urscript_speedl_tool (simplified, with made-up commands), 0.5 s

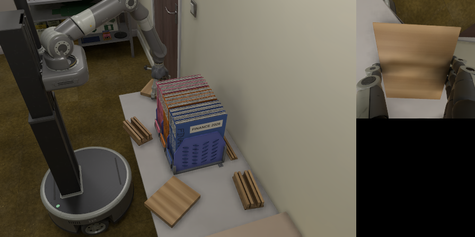R -109 1162 1581, 0 100 0, 40 0 92, 152, tips 0 -96 174, 30 91 178, 0 91 177, -30 91 177. Base. Camera 1181, 1 67 74, 100 -1 0

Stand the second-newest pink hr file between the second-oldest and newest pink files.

speedl(in_tool([-0.108, -0.038, -0.006, 0.01, 0.00, 0.68]), a=5)
rq_move(6)
set_thumb([0.000, 0.000, 0.000])
set_index([0.000, 0.000, 0.000])
set_middle([0.000, 0.000, 0.000])
set_ring([0.000, 0.000, 0.000])
set_base([0.000, 0.000, 0.000])
